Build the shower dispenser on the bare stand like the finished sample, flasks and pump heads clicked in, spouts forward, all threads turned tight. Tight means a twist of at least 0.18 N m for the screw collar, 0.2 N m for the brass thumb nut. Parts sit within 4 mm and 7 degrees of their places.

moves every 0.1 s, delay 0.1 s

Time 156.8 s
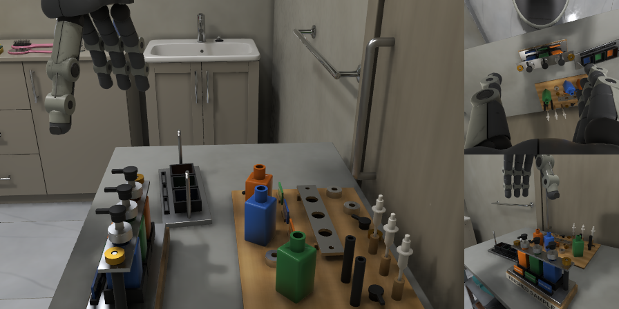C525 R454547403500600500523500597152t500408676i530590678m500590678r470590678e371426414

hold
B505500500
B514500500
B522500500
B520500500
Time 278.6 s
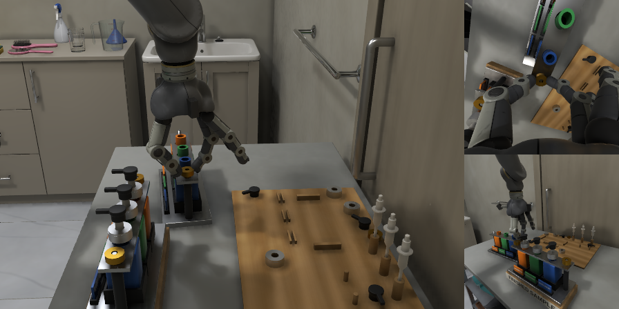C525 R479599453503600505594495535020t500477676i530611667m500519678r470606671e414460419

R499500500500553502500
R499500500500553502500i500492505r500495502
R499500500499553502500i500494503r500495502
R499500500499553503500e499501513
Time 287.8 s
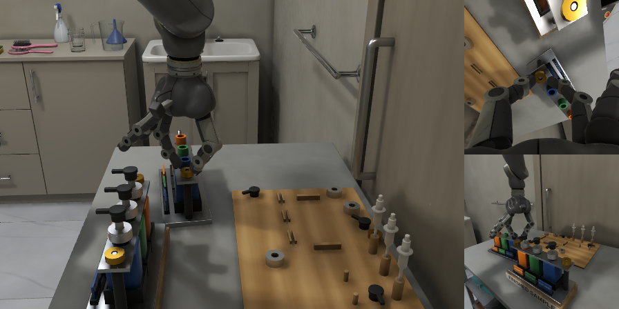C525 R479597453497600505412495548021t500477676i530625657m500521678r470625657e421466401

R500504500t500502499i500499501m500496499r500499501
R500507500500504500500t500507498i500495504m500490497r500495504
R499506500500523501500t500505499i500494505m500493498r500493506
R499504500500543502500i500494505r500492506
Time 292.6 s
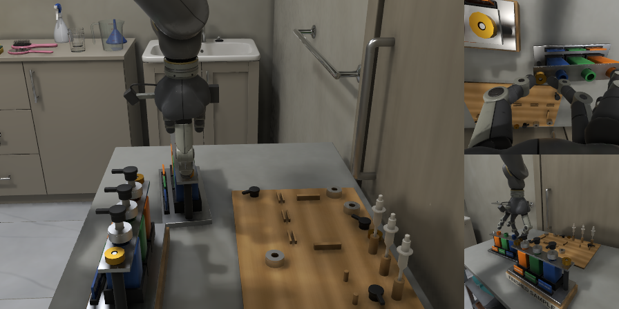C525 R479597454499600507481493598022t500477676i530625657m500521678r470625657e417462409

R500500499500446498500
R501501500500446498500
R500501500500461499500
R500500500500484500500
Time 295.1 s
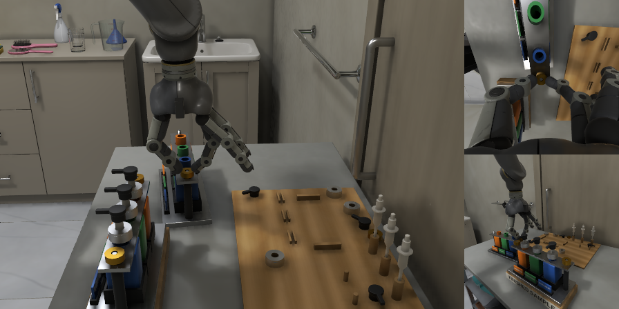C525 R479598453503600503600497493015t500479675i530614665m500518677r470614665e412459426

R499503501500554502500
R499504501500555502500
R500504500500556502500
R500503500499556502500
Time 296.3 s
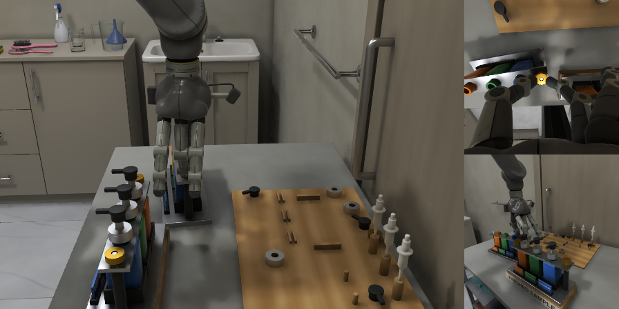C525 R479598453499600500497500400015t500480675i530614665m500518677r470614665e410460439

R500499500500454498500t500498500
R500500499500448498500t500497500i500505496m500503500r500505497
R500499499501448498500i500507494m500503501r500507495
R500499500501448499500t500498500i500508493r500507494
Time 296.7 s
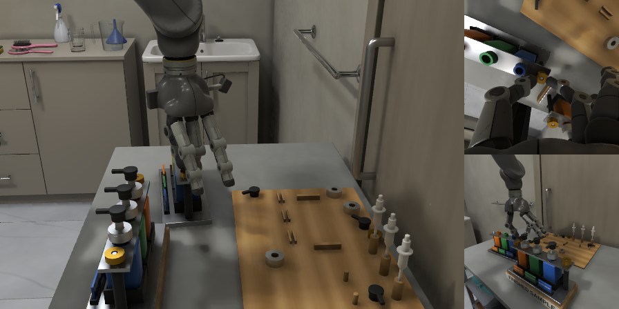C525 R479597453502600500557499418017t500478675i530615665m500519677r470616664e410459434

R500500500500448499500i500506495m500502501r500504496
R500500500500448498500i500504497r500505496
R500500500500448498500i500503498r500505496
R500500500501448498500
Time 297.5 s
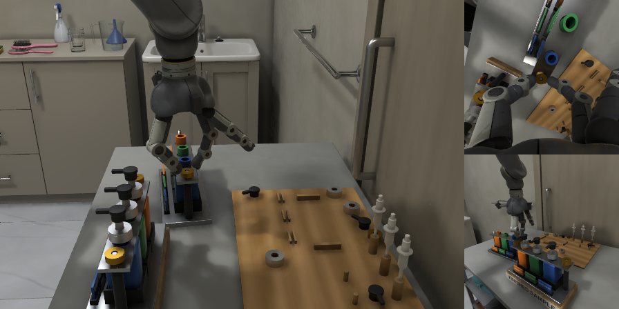C525 R479597454502600505580495560021t500477675i530625657m500521678r470624658e413459420

R499500499501448498500
R500500499500448498500
R500501500500448498500
R500501500500448499500
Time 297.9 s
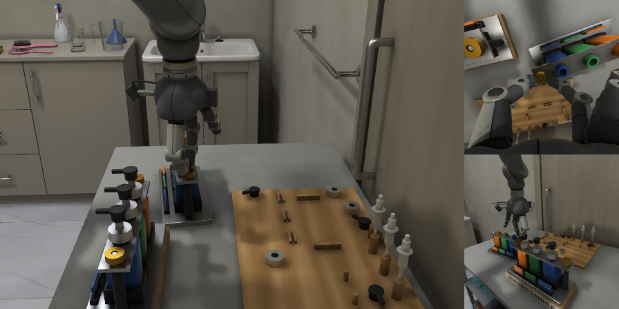C525 R479597453500600507512493599021t500477675i530625657m500521678r470624657e416461412

R500500500500448499500
R500500500500448498500
R500500500500448498500
R499500500500448498500
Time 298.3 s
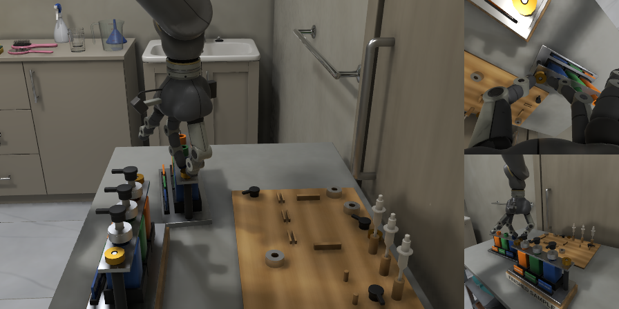C525 R479597453497600506437494577021t500477675i530625657m500521678r470624657e419464405

R500500500501452498500
R500500500500470499500
R500500500500490500500
hold
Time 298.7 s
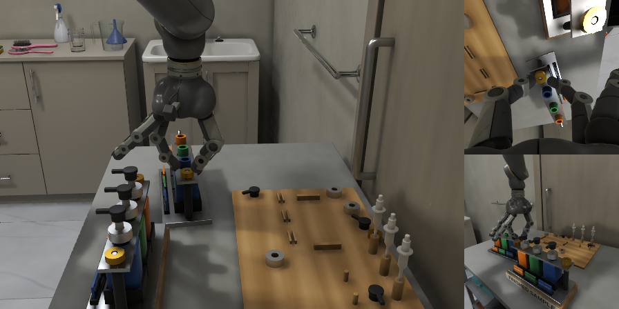C525 R479597453496600504402496522022t500477675i530625657m500521678r470624657e422467400

hold
R500504499t500502500m500498500
R500507500500504500500i500499501m500495499r500499501
R500506500500524501500t500504499i500496503m500492498r500494505
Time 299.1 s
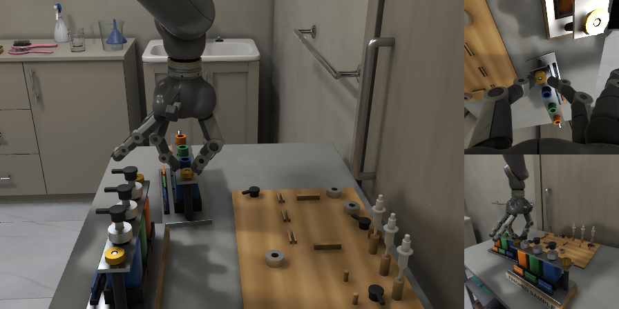C525 R479598453496600505402495521021t500477675i530625657m500521678r470624657e422467400

R499503500500545502500i500495504m500494498
R498502500500553502500i500496504r500494505
R498502500500554502500i500493505m500495498r500494504
R498503500500554503500r500495504
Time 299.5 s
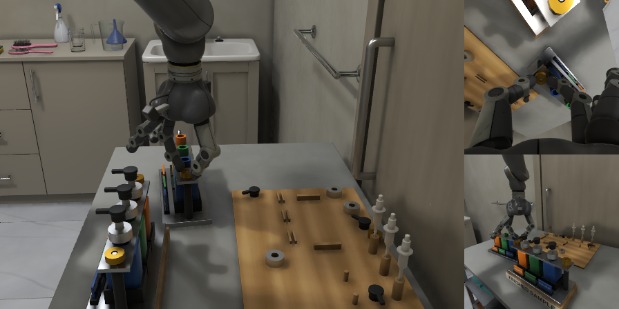C525 R479599453498600506428494569019t500477675i530620661m500519677r470619662e421465404

R498502500500554503500
R499502500500554503500
R499502501500554502500
R498502501500554502500
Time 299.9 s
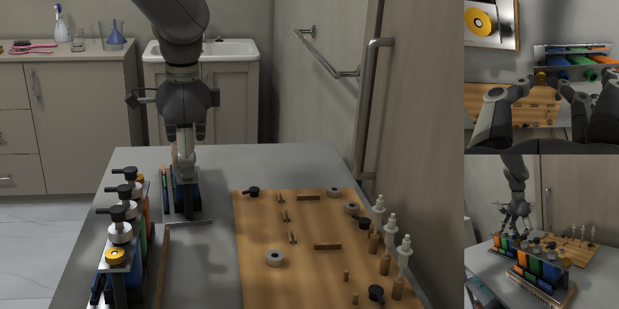C525 R479599453500600507502493600019t500478675i530614665m500519677r470614665e418462411

R498502501500554502500
R499502501500553502500
R499502501500553502500
R499502501500554502500
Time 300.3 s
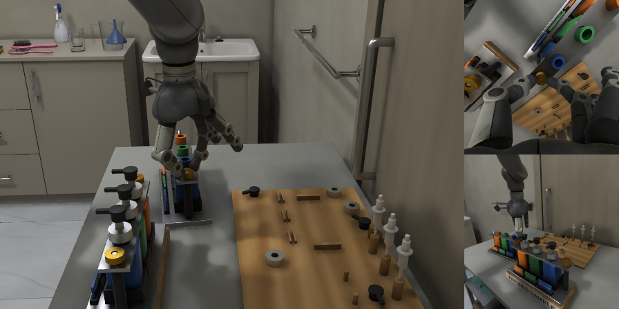C525 R479599453502600506574494567019t500477675i530614665m500519677r470614666e414460419

R499502501500554502500
R499502501500554502500
R500502500500554502500
R499502499500553502500
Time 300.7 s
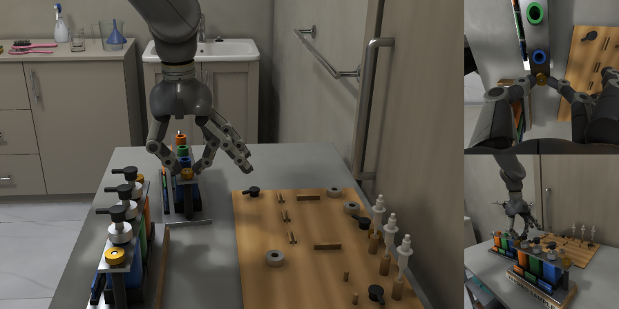C525 R479599453503600503600497492019t500478675i530614665m500520677r470614666e412459427

R499502500500553502500
R499502500499555502500
R499502500499556503500
R499502500500549502500
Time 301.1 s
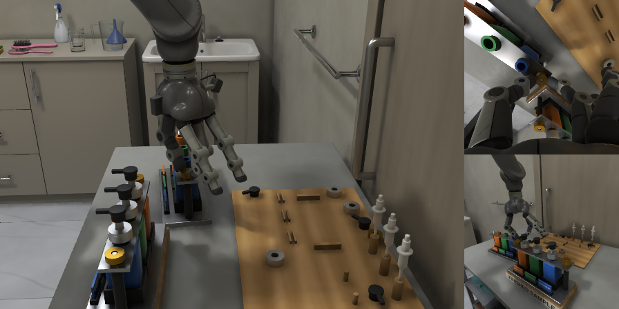C525 R479599453502600501562499422019t500478675i530614665m500520677r470614666e411460434

R499502500500528501500
hold
hold
R501494500t500503499i500499501r500499500
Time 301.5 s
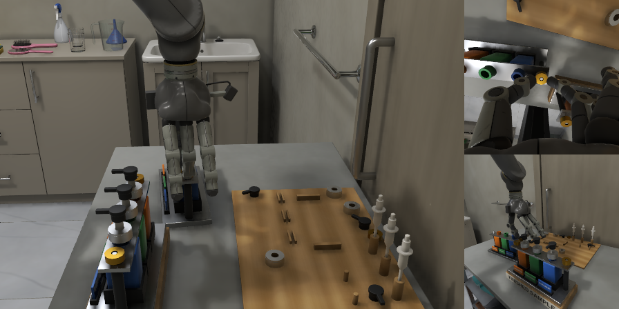C525 R478599453500600500521500402020t500477675i530614665m500520677r470614666e410460438

R501488500500496500500t500501500m500498500
R501490501500478499500t500499500i500500499m500502500r500501500
R500497500500458498500t500494501i500505496m500508502r500506496
R500500500500448498500t500494501i500508494m500508501r500508494
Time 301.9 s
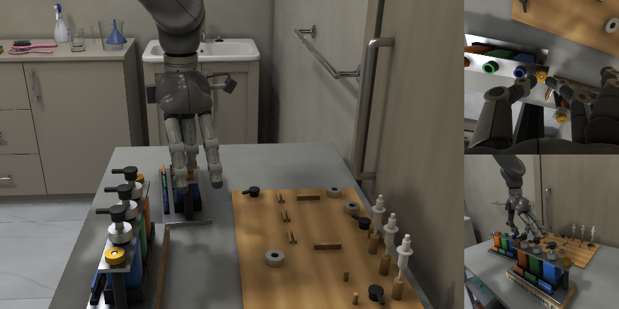C525 R479596453501600500536500407016t500479675i530613666m500518677r470614666e408459436

R500500500500447498500t500495501r500507494
R500499500501447498500t500497500i500506496r500506495
R500500500501447499500t500498500i500504497
R500500499500448499500i500503498r500502498
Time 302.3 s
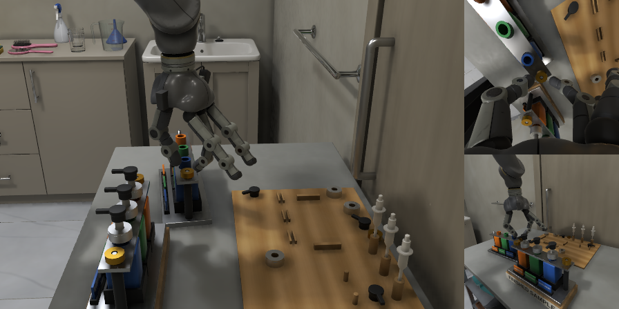C525 R479596453503600502592498461029t500473676i530622659m500525678r470622659e409458430

R500500500500450498500r500501499
R499500500500450498500
R499500500500450498500i500501499r500503497
R500500500501450499500
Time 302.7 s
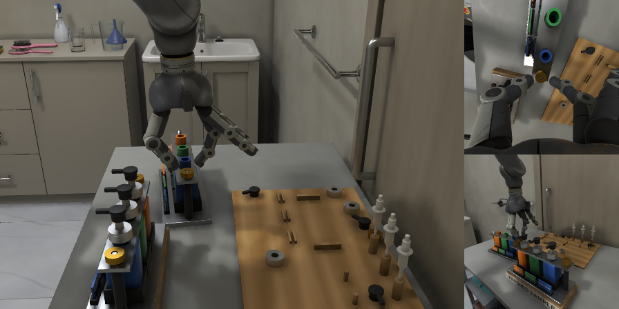C525 R479596453503600504592495538030t500472676i530623658m500526678r470622659e411458423

R501500500500450499500
R501505500499465499500
R499511500497486499500
R499512501r500504496
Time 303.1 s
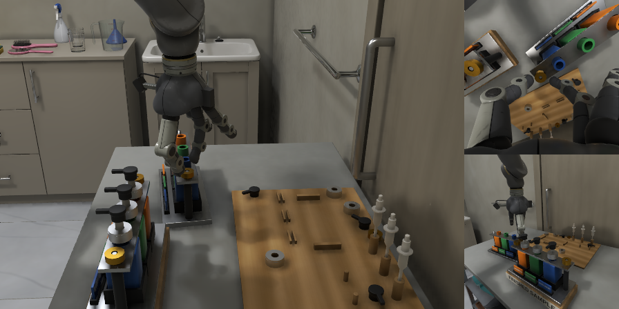C525 R479596453501600506547494588030t500472676i530623658m500526678r470622659e414459417

R500508501
R500504499
hold
hold
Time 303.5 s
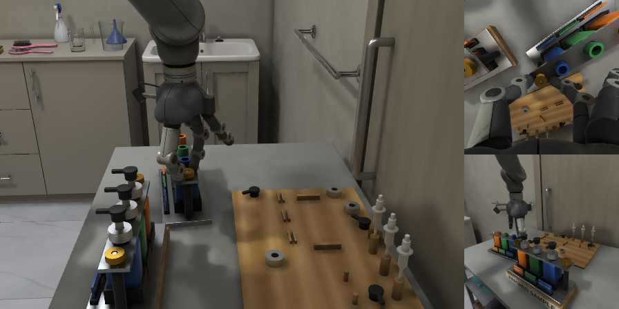C525 R479600454502600504545496589030t500472676i530623658m500526678r470622659e416461419

R500500500499504500500t500501500m500499500r500503498
R500500500499507500500t500505500m500496500
hold
Rm500496500
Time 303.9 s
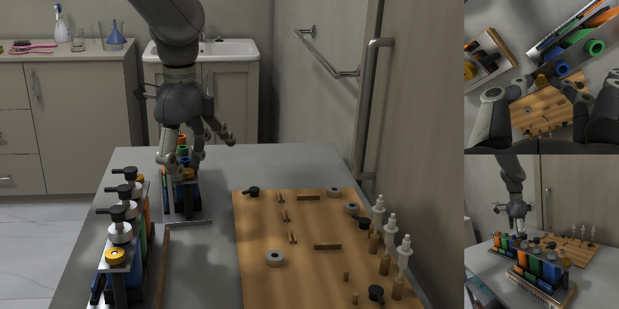C525 R479600454502600503550497586028t500473676i530623658m500525678r470623658e416461420

Rt500499500m500496500
R500500500500504500500t500505498i500501499m500492497r500500501
R500500500500523500500t500517493i500498502m500475489r500494505
R500500500501538500500t500529487i500494505m500461479r500493506
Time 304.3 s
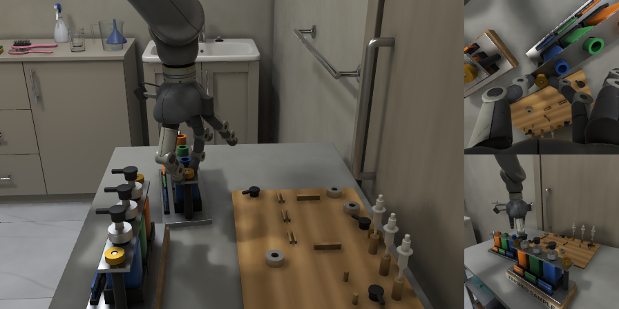C525 R479600454502600503553497585024t500474676i530623658m500522678r470625657e416461420

R500500500500528500500t500531485i500491507m500457475r500490508
R500499500500510500500t500531485i500491507m500458476r500494505
Rt500531485i500494505r500496503
Ri500497502r500498502
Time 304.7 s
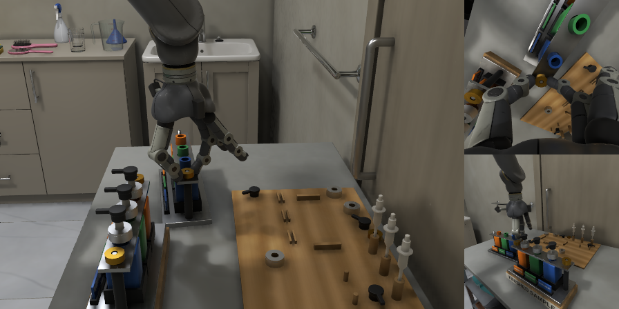C525 R479601453502600501580497559020t500476675i530612668m500519676r470612668e415460424

R499499500501502499500r500498502
R499499500501508499500
R499499500501514500500i500497502r500498501
R500499500501511500500r500497502
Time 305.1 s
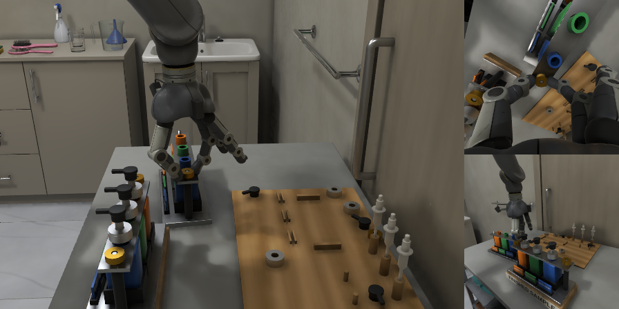C525 R479601453503600501583497555019t500477675i530609670m500519677r470608670e414460424

Rr500496503
hold
Rr500499500
R499499500500502499500r500502498
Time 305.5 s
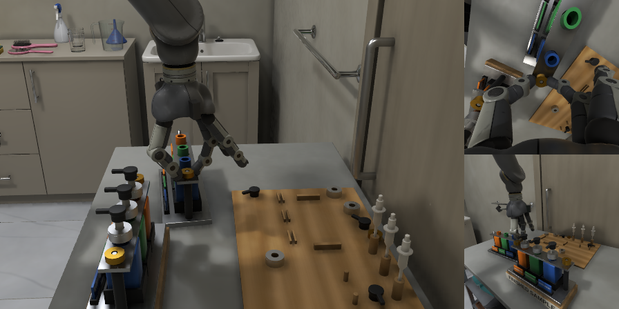C525 R479601453502600501588497548019t500477675i530606672m500519676r470605672e414460425

R499499500500508499500
R500499500501514499500r500497501
R500499499501511499500r500494503
Rt500529486r500493504
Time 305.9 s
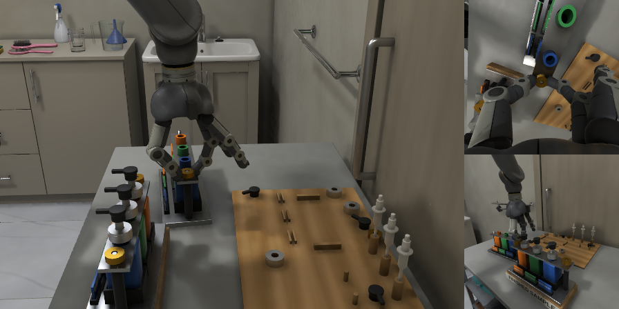C525 R479601454503600501592497538018t500478675i530606672m500519676r470606671e414460426

R500499500500501500500r500494503
hold
R500499499500502500500
R500499499500508500500r500497501
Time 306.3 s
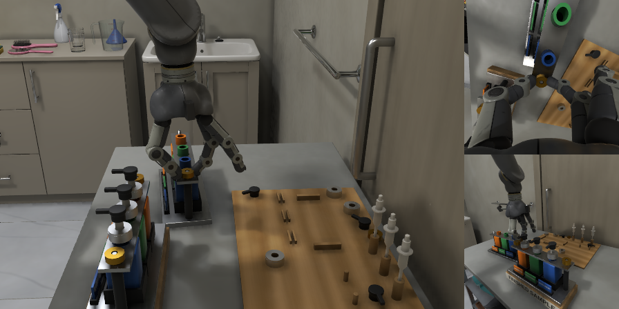C525 R479601454504600501594496535018t500478675i530606672m500519677r470598675e413460426

R500499500500514500500
R500499499500511500500
hold
hold
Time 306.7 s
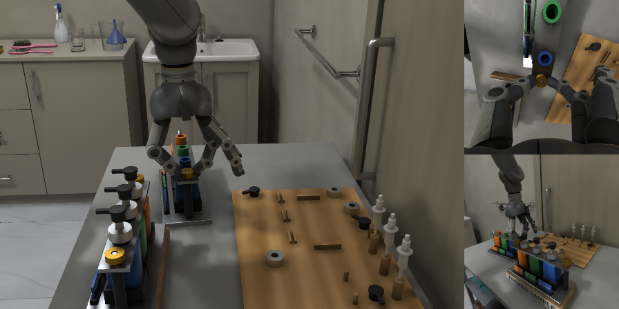C525 R479601454504600501597496522018t500478675i530606672m500519677r470595676e413460427

R500499499500508500500
R500499499500515500500
R500499499500511500500
hold
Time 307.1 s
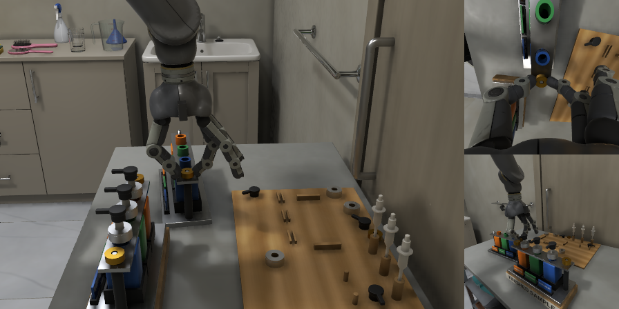C525 R479601454504600500599496511018t500478675i530606672m500519677r470595676e413460428

hold
R500499499500509500500
R500499499500515500500
R500499499500511500500
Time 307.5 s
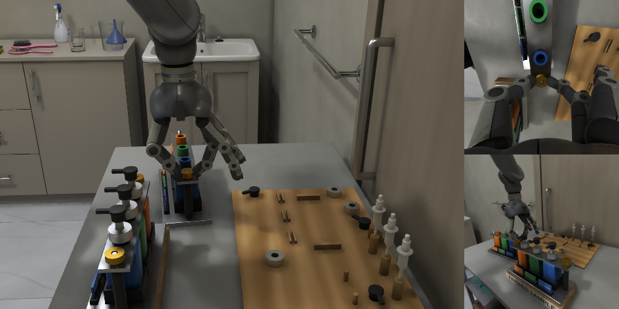C525 R479601454504600500600496504018t500478675i530606672m500519677r470595676e413460429

hold
hold
R500499499500509500500
R500499499500516500500
